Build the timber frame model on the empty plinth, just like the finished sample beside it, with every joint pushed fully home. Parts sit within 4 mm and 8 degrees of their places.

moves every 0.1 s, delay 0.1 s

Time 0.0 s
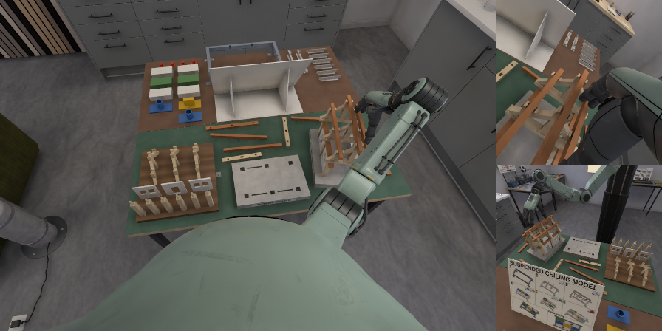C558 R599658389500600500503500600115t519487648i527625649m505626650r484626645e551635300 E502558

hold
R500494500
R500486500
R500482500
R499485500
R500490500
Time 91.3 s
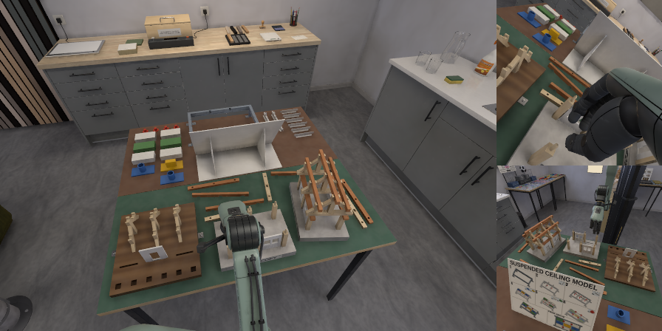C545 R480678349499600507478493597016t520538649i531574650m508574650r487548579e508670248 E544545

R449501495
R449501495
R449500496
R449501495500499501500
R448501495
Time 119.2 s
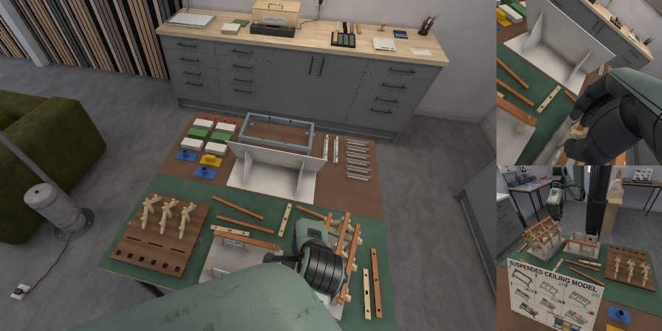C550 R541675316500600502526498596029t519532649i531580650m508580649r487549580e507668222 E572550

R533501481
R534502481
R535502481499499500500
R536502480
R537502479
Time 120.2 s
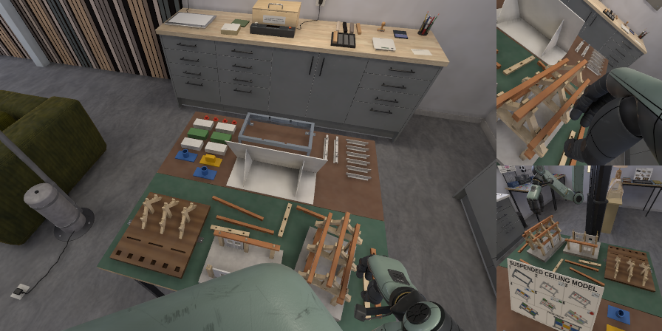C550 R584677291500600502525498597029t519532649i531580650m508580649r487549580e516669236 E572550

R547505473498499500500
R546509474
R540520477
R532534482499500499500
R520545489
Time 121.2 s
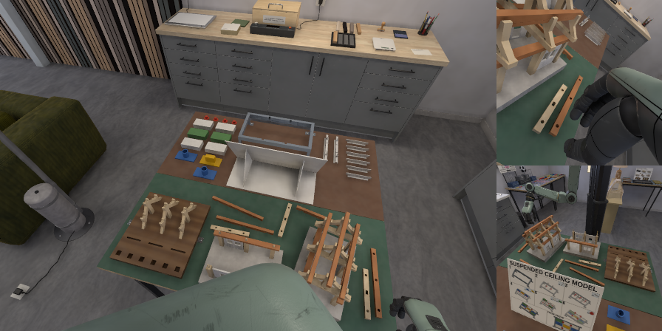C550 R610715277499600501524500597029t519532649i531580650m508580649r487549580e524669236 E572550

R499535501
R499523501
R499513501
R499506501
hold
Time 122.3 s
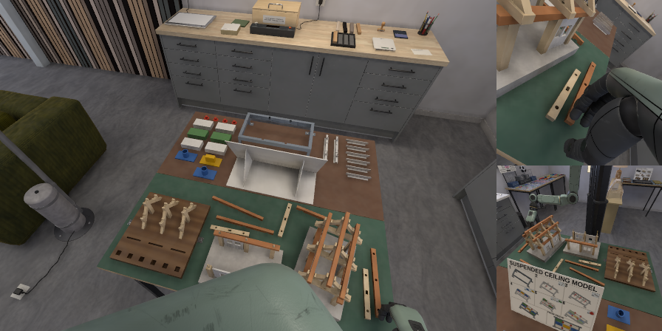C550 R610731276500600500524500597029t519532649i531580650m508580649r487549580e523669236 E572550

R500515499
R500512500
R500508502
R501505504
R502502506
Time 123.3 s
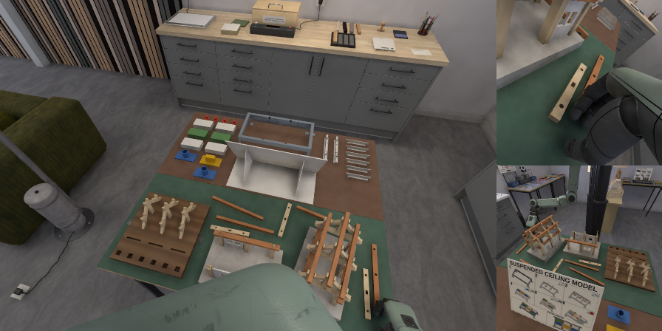C550 R612739283500600500524500597030t519532649i531580649m508581650r487549580e527668238 E572550

R502498508m500499500
R500494500
R499485497
R499478498
R500480500
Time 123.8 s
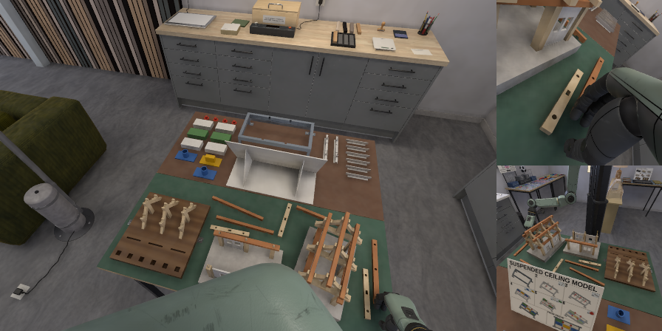C550 R613734286500600500523500597029t519532649i531580649m508580650r487549580e527668238 E572550

R500486500
R500493500
hold
hold
hold
Rt500496501i499507502m500496497
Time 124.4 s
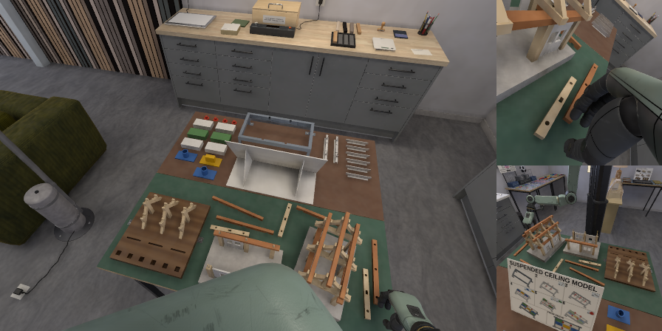C550 R613729286500600500523500597030t519531649i531580650m508580650r487549580e527668238 E572550

Rt500482503i497522504m498481483
Rt500469502i494532502m499473461
Rt500465498i491533497m500482455
Rt500474496i493522495m501494467
Ri495511496m501499484
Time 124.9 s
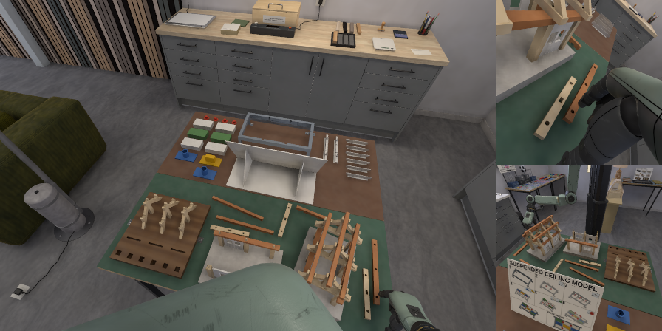C550 R613729286500600500523500597076t519493649i522621650m507553600r487549580e527668238 E572550

Rm501498492
Rm500500494
Rt500504501i499499500
R500497502500498499500t501508501i500496500
R501494505501495498500t501511501i500494500
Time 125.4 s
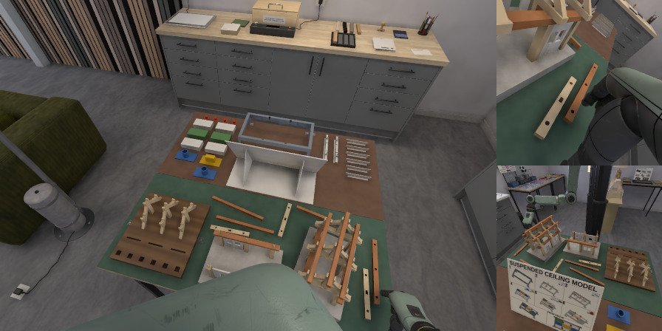C550 R613728286501600500521499598071t520494649i520615651m508553590r487549580e527668238 E572550

R502490510502491498500t500510500i500493499
R503487513502487497500t500510500i500494499
R503485515502485496500t500510500i500494499
R503484516503485497500t500509499i500492500
R503483516503484497500t500510493i500490495
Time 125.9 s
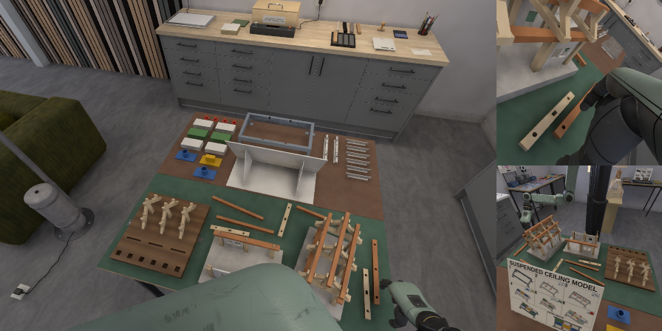C550 R614721294506600505498495600052t520509649i520605650m508553590r487549580e533667240 E572550

R503484515503484497500t501511485i500490490
R504484515503484496500t501509484i501491485
R504484516503484496500t501505488i502492486
R503484516503485497500t501506494i502492491
R504484515503485497500t501507497i502491496
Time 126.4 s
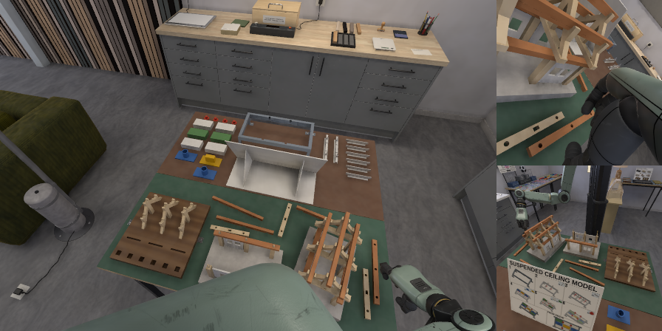C550 R616712303511599513467491594029t522523630i522588631m508553590r487549580e543665244 E572550

R503486513502487497500t501506499i501494499
R502489511502489498500t500506500i500495500
R502492508502492498500t500497500i500499500m500500499r500500499
R502494505501495499500t500497500m501500500r500499500
R500497503500497500500t500501500i500499500
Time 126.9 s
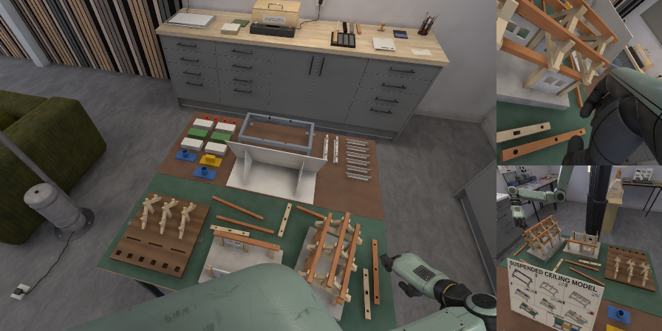C550 R618706308512597519449490585022t522526629i523582630m508553589r487548579e550662247 E572550

R500499501t500504500r500500501
Rt500505500
Rt500502499i500498499m499500499r500501499
Rt500499500i500500501m499500500r500500499
R500502500t500499500i500500501
R500508500t500501500i500501500r500500501e500508500
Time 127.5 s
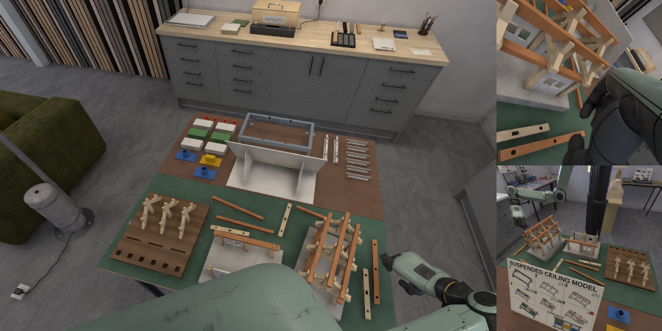C550 R618706309512597519448490585017t522530629i523580631m508553589r487548579e550662247 E572550

R500516500e500517500
R500522500e500522500
R500526500e499522500
R500525500e499521500
R500521500e500520500
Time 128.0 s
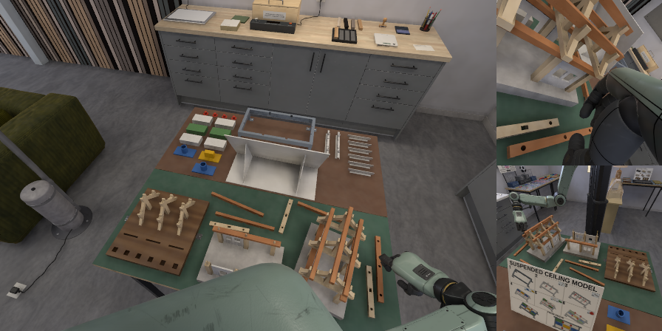C550 R618708309512598519448490585016t522532628i523581630m508553590r487549580e550662247 E572550

R500520500e500520500
R500520500e499520500
R500519500e499520500
R500518500e500520500
R500518500e500520500
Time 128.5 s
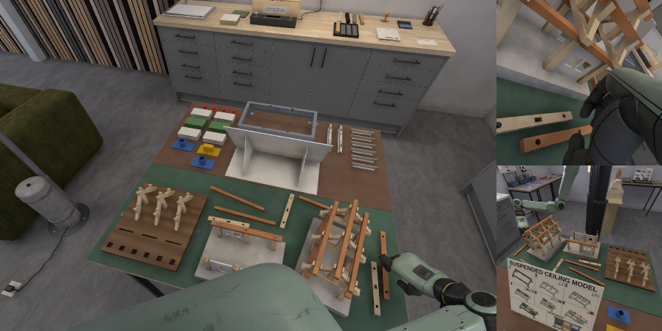C550 R618707309512597519448490585016t522532628i523581630m508553590r487549580e550662247 E572550

R500514500e500520500
R500507500e500513500
hold
hold
hold
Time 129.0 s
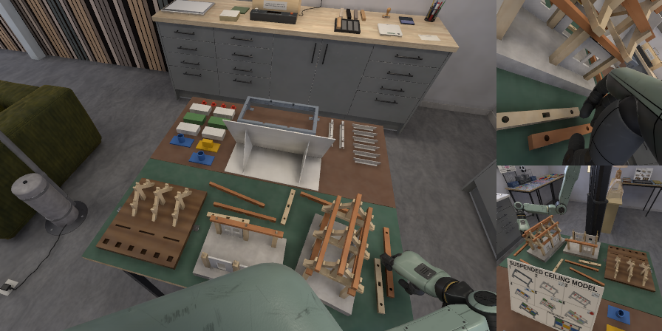C550 R618705309512597519448490585016t522532628i523581630m508553590r487549580e550662247 E572550

hold
R500500503501497499500
R501500507501493498500
R503499511502489498500
R504498513503486497500
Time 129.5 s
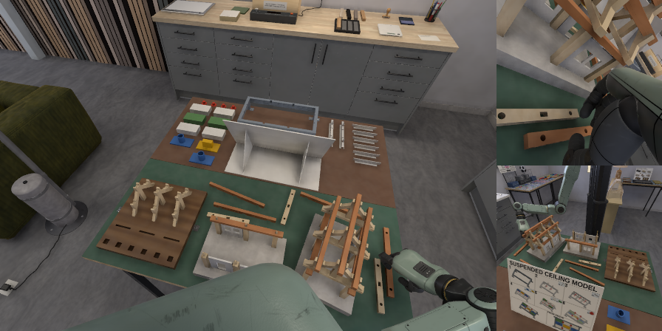C550 R619705312512597523438489577016t522532628i523581630m508553590r487549580e553660249 E572550

R504498514503485496500
R503499515502485496500
R503498516502484496500
R504498516503484496500
R504498516503485496500
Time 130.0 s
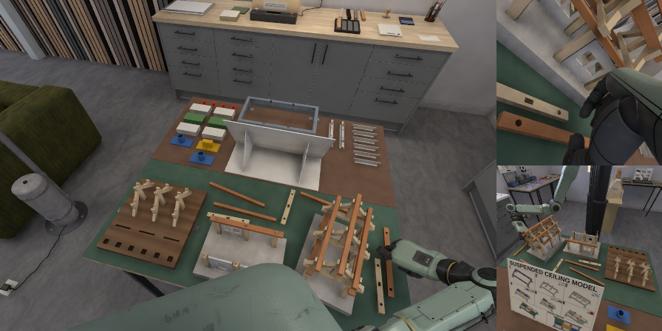C550 R620704321511594532417492554016t522532628i523581630m508553590r487549580e563654256 E572550

R504498515503485496500
R504498515503484496500
R504498515502485497500
R503498513502488497500
R503499510502490497500
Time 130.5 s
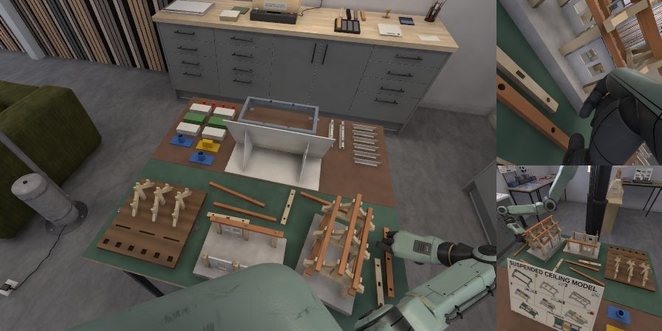C550 R622703329508592539405495531016t522532628i523581630m508553590r487549580e571646264 E572550

R502499506501493498500
R501499504501495499500
hold
hold
hold
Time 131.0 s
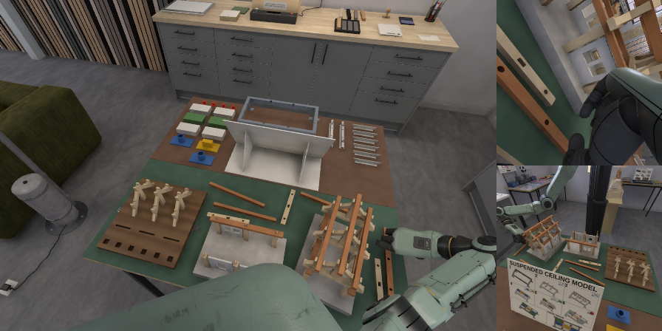C550 R623703331507591541403497523016t522532628i523581630m508553590r487549580e574643266 E572550

R501507500500502500500
R501515500499504500500
R501520500499504500500
R501521500
R501518500
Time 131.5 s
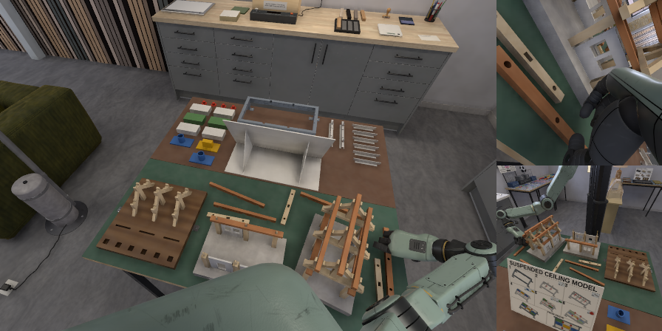C550 R623711331508591540404497528016t522532628i523581630m508553590r487549580e574643266 E572550

R500514500
R500510499
R500506499500501499500
R500503500
hold
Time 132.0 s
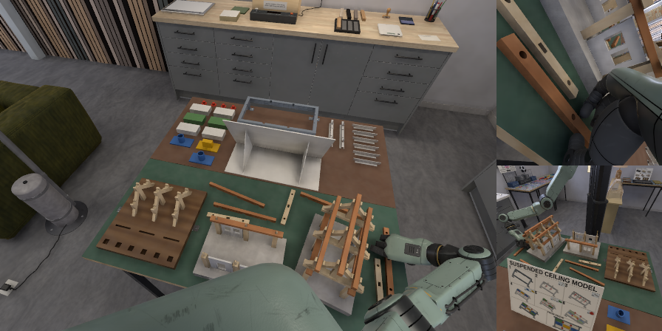C550 R623716331509591540404497529016t522532628i523581630m508553590r487549580e575643266 E572550

Ri500500501
hold
hold
R500502500
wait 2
Rt500503500i500497500
R500503500t500505500i500495500
hold
Ri500496501
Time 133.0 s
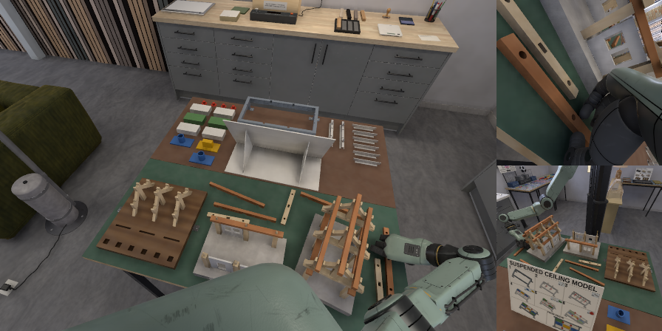C550 R623716331509591540404497529010t522536628i523577630m508553590r487549580e575643266 E572550

Ri500496501
R501502499t500501501i500496501
Rt500502500i500495500
Rt500503500i500495500
R501503500
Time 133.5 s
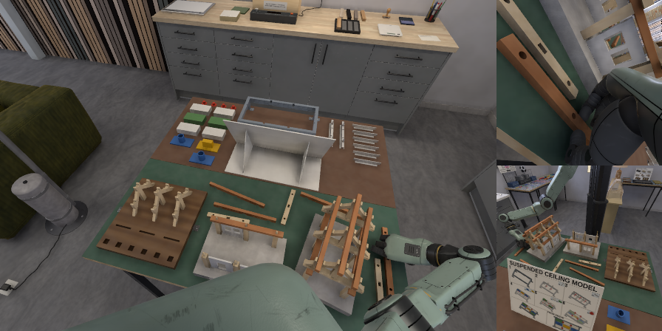C550 R623716331509591540404497529005t522539629i524573630m508553590r487549580e575643266 E572550

Rt500499500i500499500r500500499
Rt501501499i501498499m500500498r500500497
Rt501504498i501495498m500500496r500500496
R500500500t501504498r500500496
R500495500t501505498m500500496r500500497
R500490500i501495498m500500496r500500497
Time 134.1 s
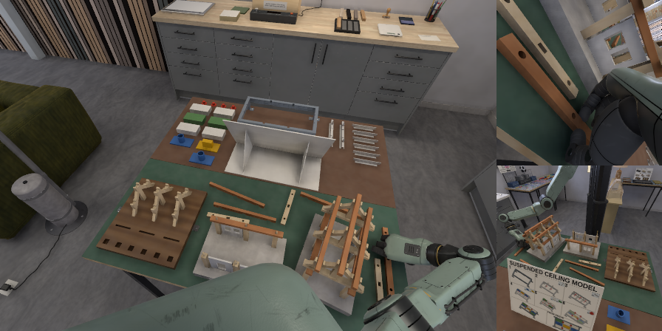C550 R623715331509591539404497529004t522539628i524572630m508553585r487549575e574643266 E572550

R500486500t500503499i500497499m500500496r500500497
R500486500t500501500i500498500m500500496r500501497
R500488500
R500493500r500501499
R500497500
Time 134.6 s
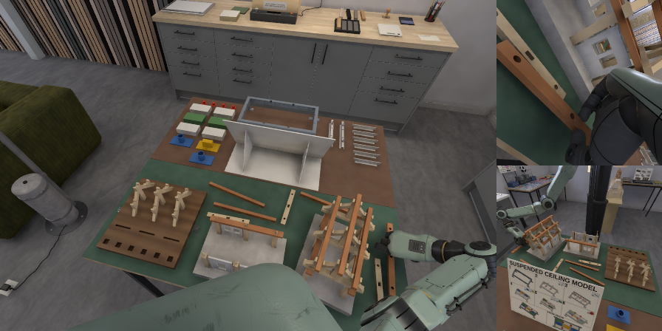C550 R623709331510591539404498529005t522538628i524572631m508553580r487550571e573644265 E572550

hold
Rt500503499i500497498m500500501
hold
R500497500
R500493500
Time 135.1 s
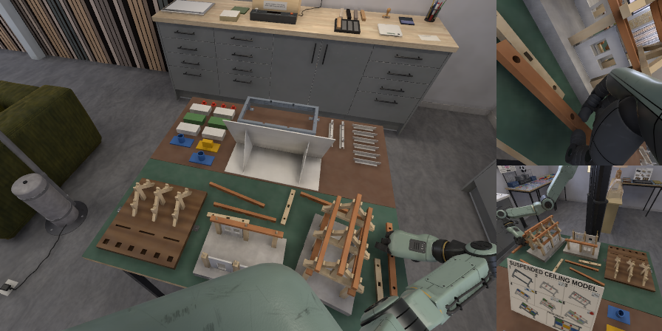C550 R623708331509591540404497529005t522538628i524572630m508553580r487550571e573644265 E572550

R500489500
R500485500
R500485500
R500489500
R500493500
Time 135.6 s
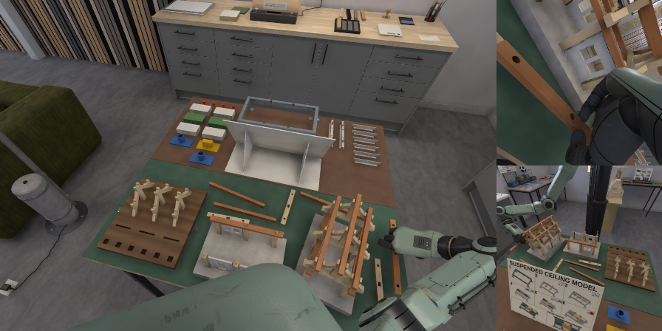C550 R623701331510591540404498529005t522538628i524572630m508553580r487550571e572645265 E572550

R500497500
hold
hold
R500498500
R500493500e501492500
R500486500e501484500
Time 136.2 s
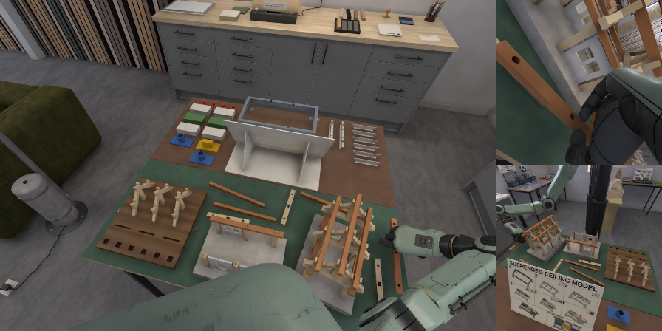C550 R623701331509591540404497529005t522538628i524572630m508553580r487550571e572646265 E572550

R500479500e501480500
R500474500e500480500
R500475500e500480500
R499480499e500480500
R500480500e500479500
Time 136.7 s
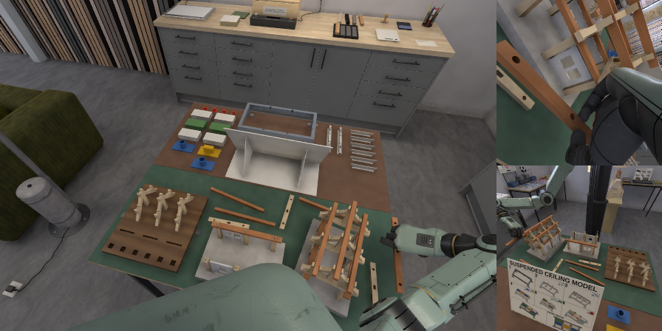C550 R623699331509591539404497529005t522538628i524572630m508553580r487550571e572646265 E572550

R500480500e501479500
R500480500e501479500
R500480500e500479500
R500480500e501479500
R500485500e500479500
